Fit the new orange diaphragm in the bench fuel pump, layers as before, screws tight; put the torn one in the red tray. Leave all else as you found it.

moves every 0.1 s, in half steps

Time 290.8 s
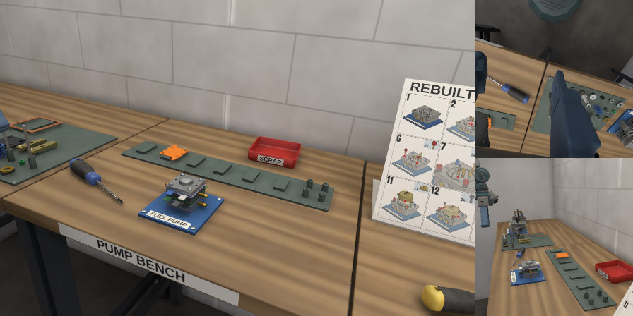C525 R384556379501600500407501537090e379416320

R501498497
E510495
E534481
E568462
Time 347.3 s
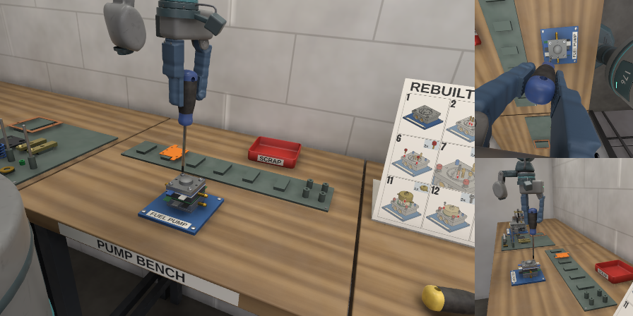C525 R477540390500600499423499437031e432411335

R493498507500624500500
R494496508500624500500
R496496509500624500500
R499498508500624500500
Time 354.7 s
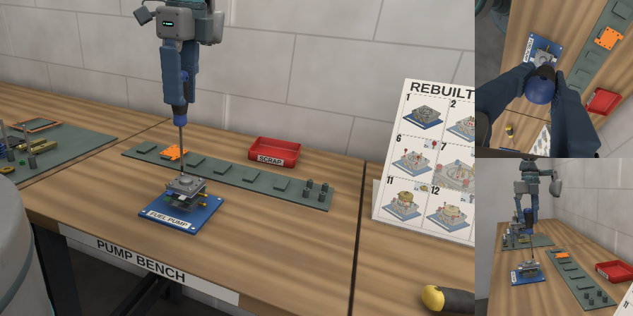C525 R479540393500600500538500592031e434412337

R499498498500528500500
R497498499499504498500
hold
R498498497500500500500
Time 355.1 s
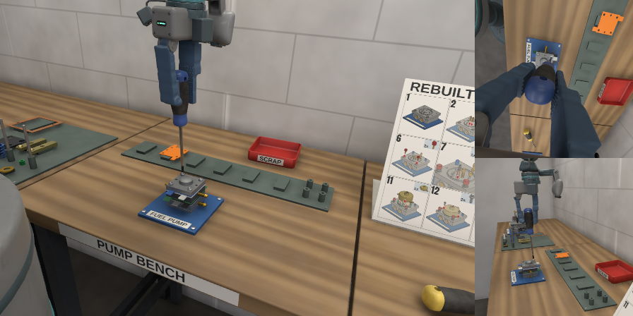C525 R480540393501600500549500587031e434412337

hold
hold
R498498501
hold
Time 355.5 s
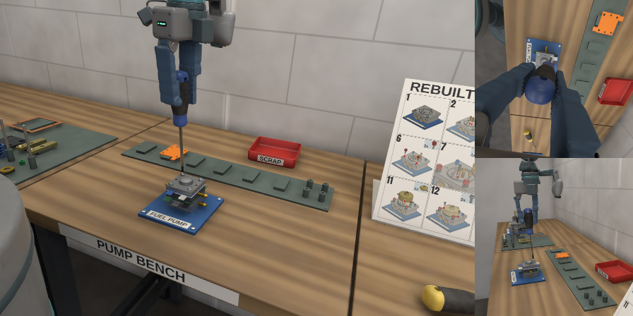C525 R480540393500600500550500587031e434412337

R497504499
R497508499500494500500
R496508500500454500500
R492502502500408500500
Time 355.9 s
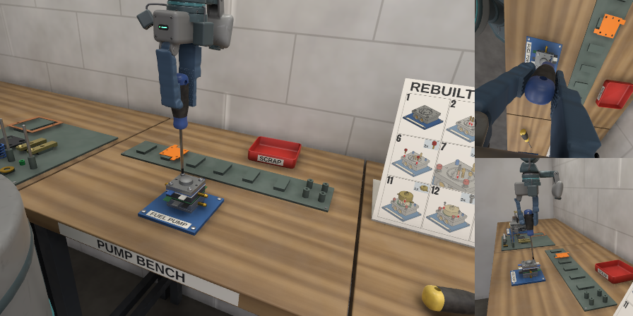C525 R480542393500600500539500592031e435413338

R489500500502382499500
R487500498502376500500
R488500498502376500500
R490500498500376500500
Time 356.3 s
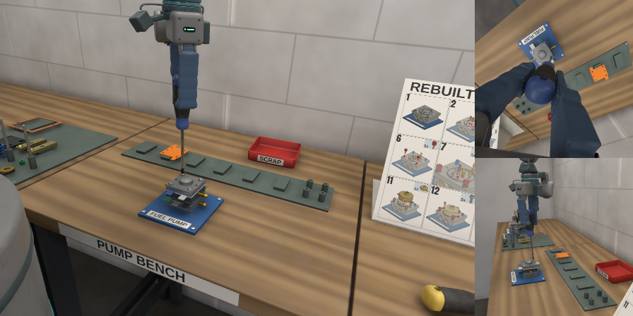C525 R478542393500600500457500590031e434412338

R491500496500378500500
R491500493502378501500
R492500491503376500500
R495500489502376499500
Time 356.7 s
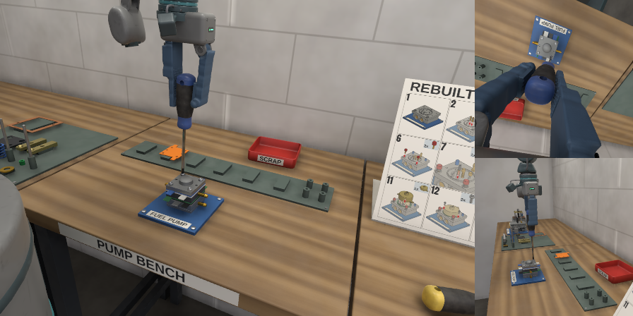C525 R476542392500600500403500525031e433412337

R495502489502376500500
R498502488500376500500
R500502488500376500500
R502502490500378500500
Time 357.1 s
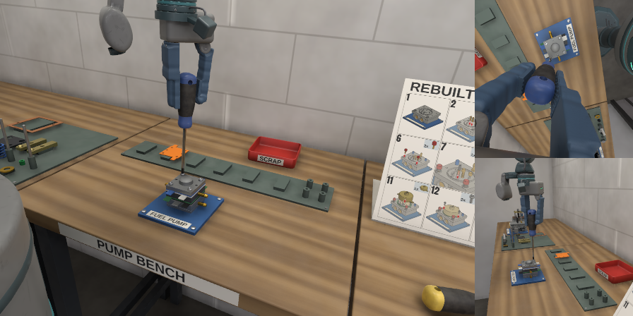C525 R476542391500600500413500451031e433411336

R504502491501378498500
R506500492501376499500
R508500493502376499500
R507500496499378498500
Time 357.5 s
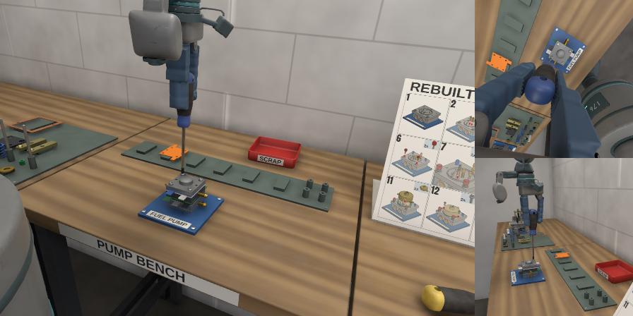C525 R478542389499600500492500400031e433411335

R508500497500378498500
R508500499500384498500
R504500500501424498500
hold
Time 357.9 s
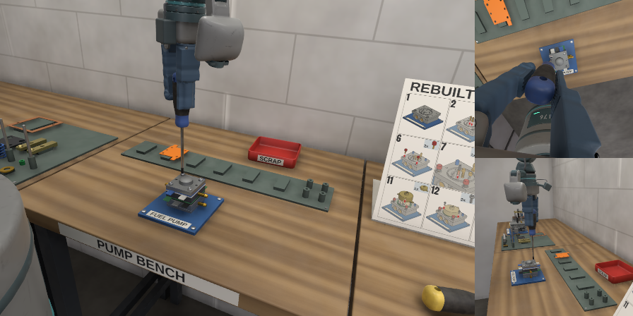C525 R479542389499600500561500421031e434412336

hold
R500500497501500498500
hold
hold
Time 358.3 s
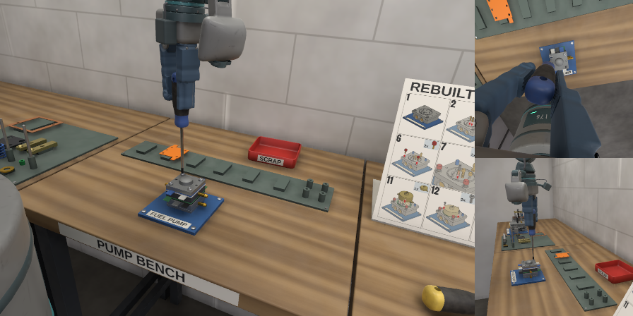C525 R479542389499600500563500423031e434412335

R498492499
R498486499498508499500
R495486496500550500500
R491492495500596500500
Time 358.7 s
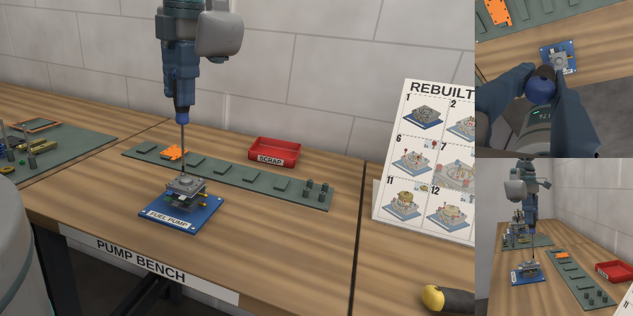C525 R479540389500600500553500415031e433411335

R489498495500622500500
R488498498500624500500
R488498500500626502500
R488496503498626502500
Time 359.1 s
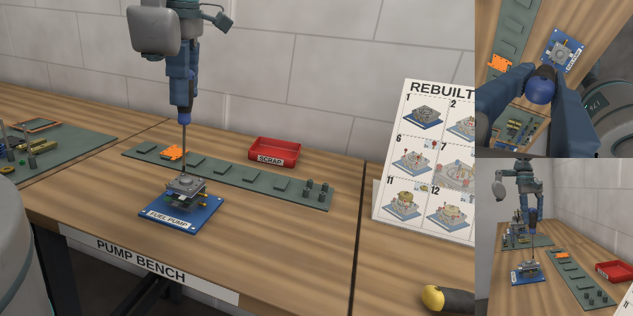C525 R478540389500600500480500402031e432411334

R491496505499626503500
R492498507498626501500
R493498507500626500500
R494498508500626500500
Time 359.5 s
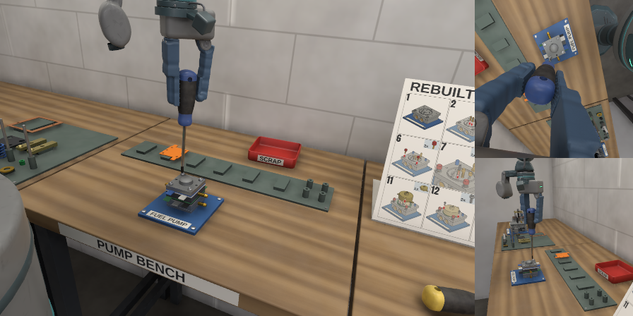C525 R476540390500600499406500465031e432411335

R499496508500626500500
R501496508500626500500
R503496508500626500500
R504498505500626500500
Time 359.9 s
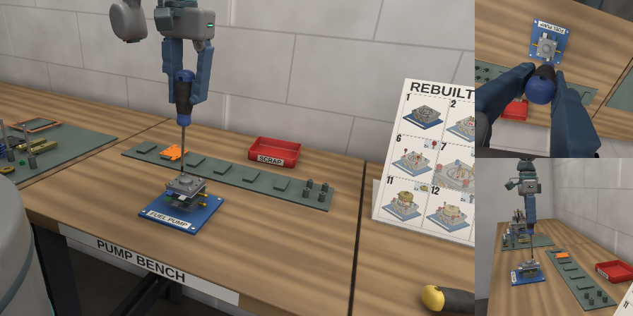C525 R476540392500600500414500551031e432411336

R506498503500626500500
R508498503500626500500
R509496501500628500500
R507496498500628500500
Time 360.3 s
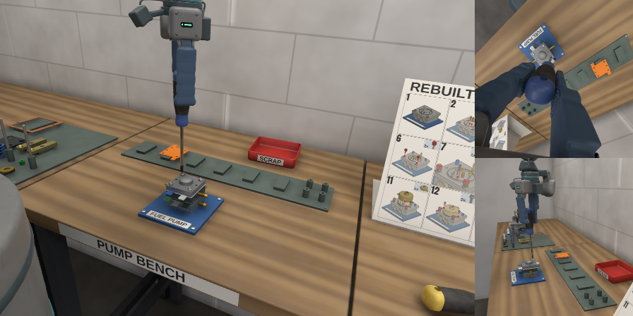C525 R478540393500600500476500597031e433412337

R507498495500626500500
R507498493500626500500
R506498492500626500500
R505496492500618500500
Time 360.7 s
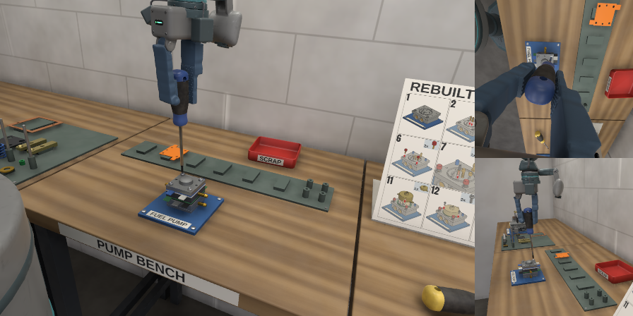C525 R480540392500600500570500572031e434412336

R500498494499576499500
R499498497498530499500
hold
hold
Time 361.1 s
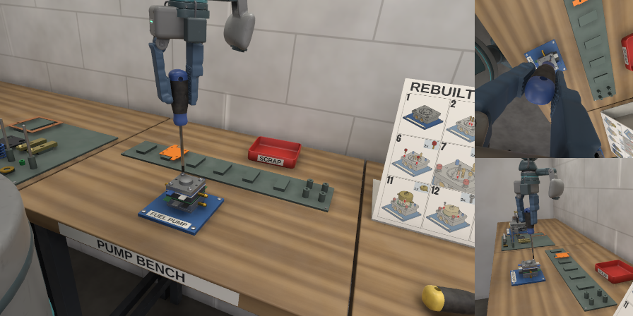C525 R481540392501600500590500544031e434412336

R496496498500502500500
hold
hold
R497498496
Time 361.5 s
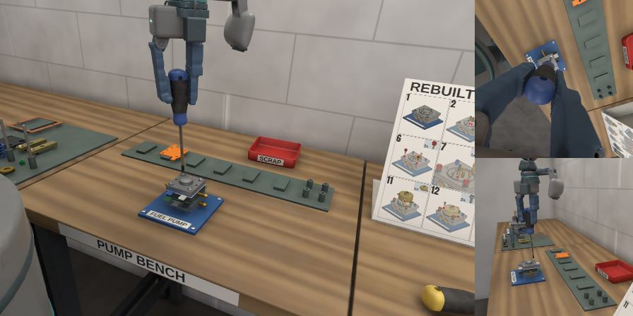C525 R481540392501600500590500544031e434412336

R497500496
R496506498
R498510499502492501500
R496506503502450501500
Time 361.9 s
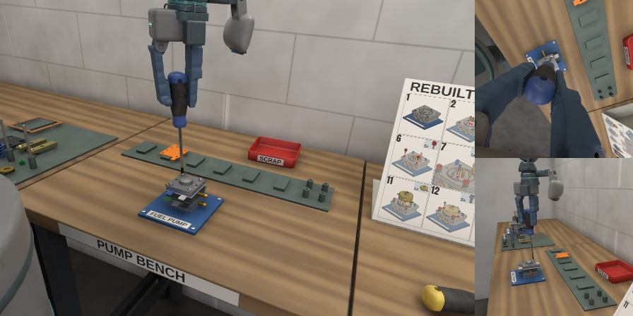C525 R480541392500600500589500545031e435412337

R495502504502404501500
R493500507500378500500
R491500506500374500500
R490500504502374499500
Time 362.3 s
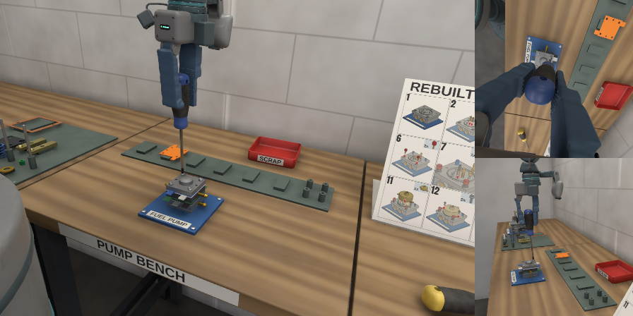C525 R480542393500600500533500594031e435413338

R490500501502374499500
R490500499502372500500
R488500497502372500500
R489500494502374501500
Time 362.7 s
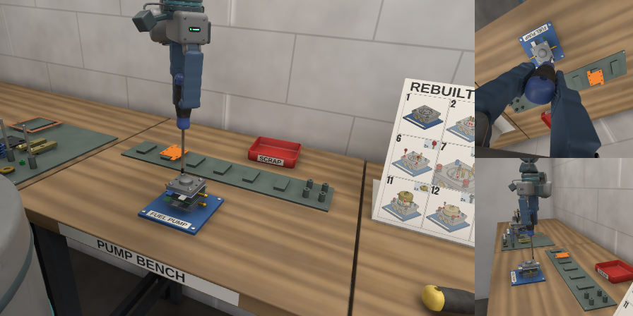C525 R478541393500600500456500590031e434412338

R490500494501374498500
R492500491501374499500
R494500490502372499500
R496500489502372499500
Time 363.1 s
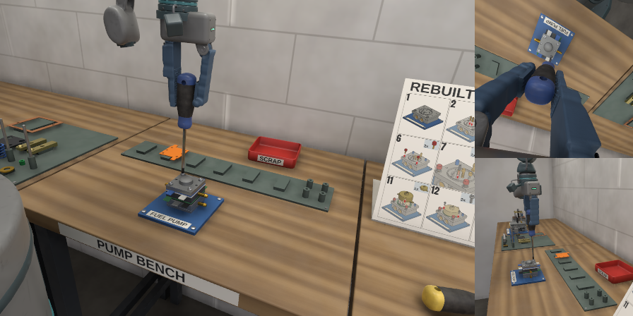C525 R476541392500600500401500511031e433412336

R497502488500372500500
R499502490500374498500
R502502490501374498500
R504502491501374498500
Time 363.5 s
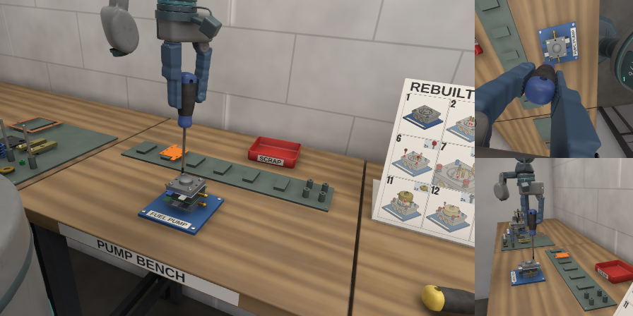C525 R476541390500600500429500429031e433411335

R506502492501374499500
R507502493502374499500
R509502495502372499500
R508500497502372498500
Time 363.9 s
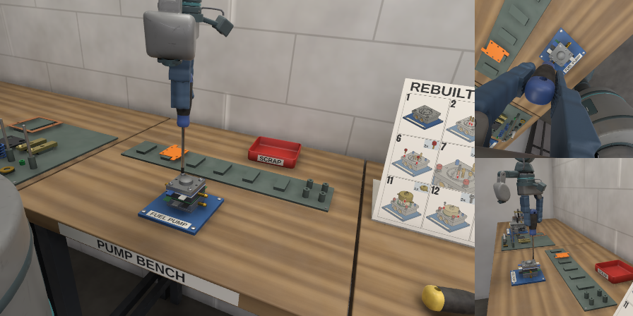C525 R478541389499600500512500401031e434411335

R506500499502382498500
R504500499501424498500
R501500498501468498500
hold
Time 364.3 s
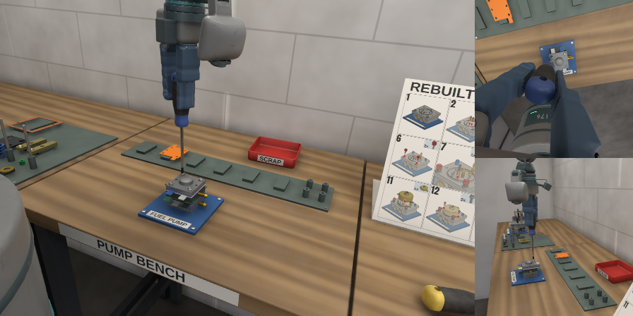C525 R479541389499600500563500423031e434412336

hold
R498494499
R498488499500510500500
R495486496500552500500
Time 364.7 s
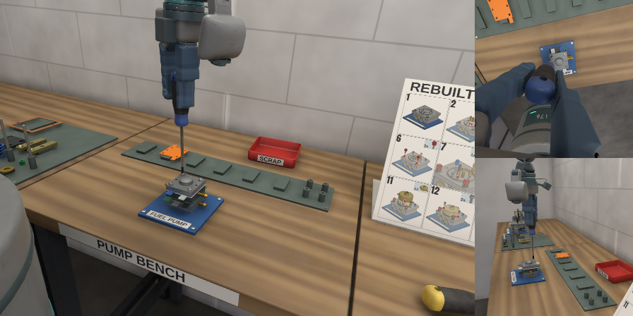C525 R479541389500600500562500422031e433411335

R491492495500596500500
R488496497499620502500
R489496500499624502500
R490496503498626502500
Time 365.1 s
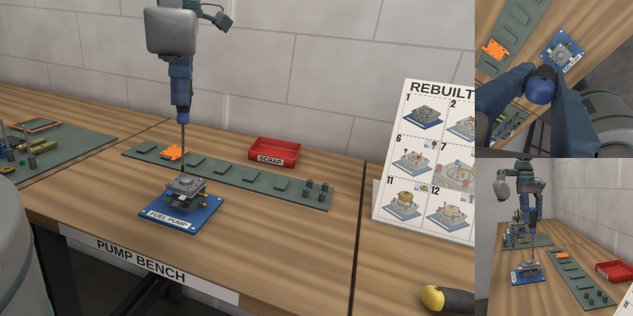C525 R478540389500600500502500400031e432411334

R490498503498626500500
R491498505498626501500
R492498507500626500500
R494496508501626501500
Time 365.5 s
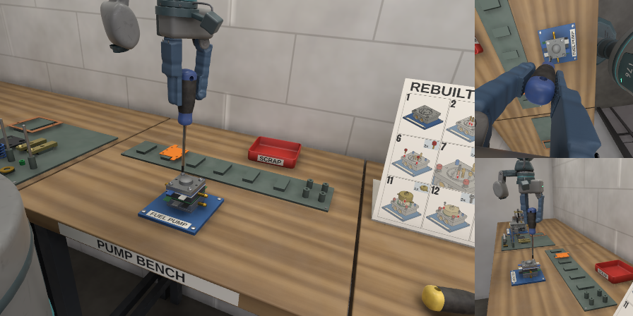C525 R476540390500600500416500445031e432411335

R497496508499626502500
R500496506499626502500
R501498508500626500500
R502498506500628500500
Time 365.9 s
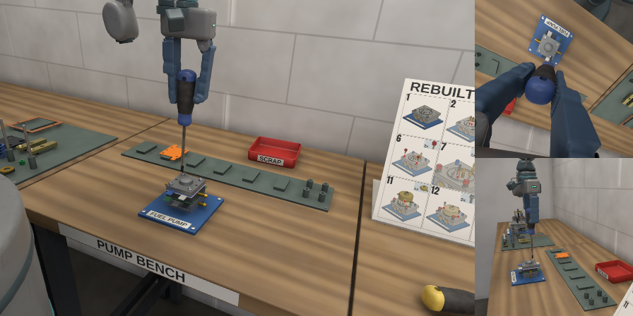C525 R476540392500600500405500531031e432411336

R504498505500628500500
R506498503498626501500
R507498502499626501500
R510496499500626500500
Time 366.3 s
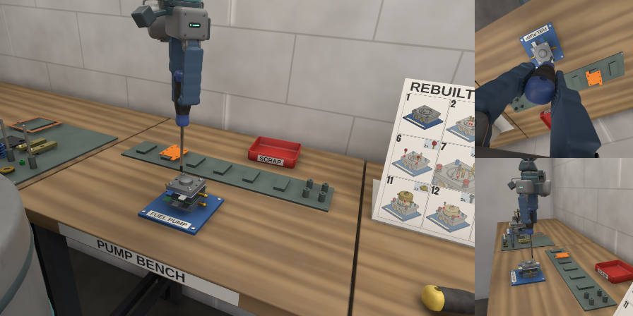C525 R478540393499600500465500594031e433412337

R510496497500626500500
R507496495500626500500
R505498494498626500500
R503498491498626501500
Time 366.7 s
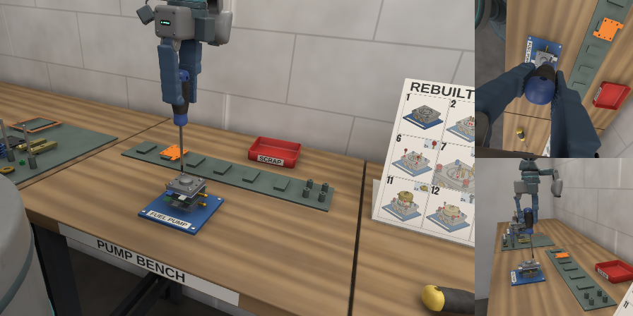C525 R480540393499600501542500591031e434412337

R504498491498618501500
R502498493499576499500
R498498496498532499500
R496498498
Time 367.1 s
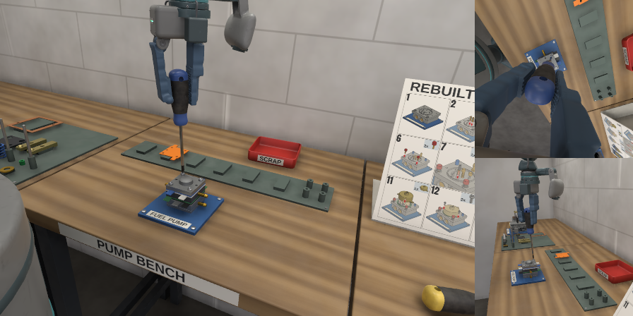C525 R481540391500600500589500545031e434412336

hold
hold
R498504499
R498510499500492500500
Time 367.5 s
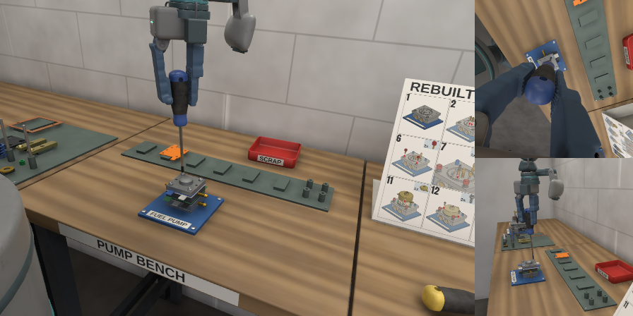C525 R481541392500600500590500544031e435412337

R496508503502452501500
R495502504503406499500
R491500506503378499500
R492500506501372499500
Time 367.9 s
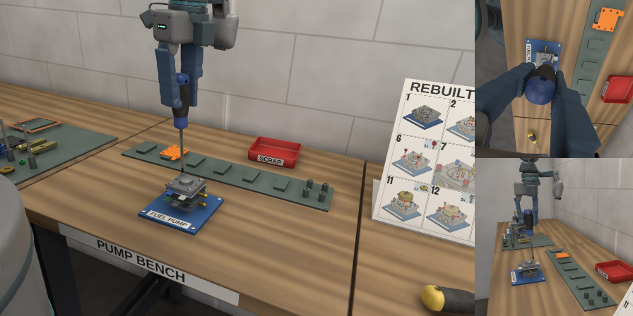C525 R480541393500600500544500590031e435412337

R489500505502372499500
R488500502502372499500
R488500499502372500500
R488500499502372500500
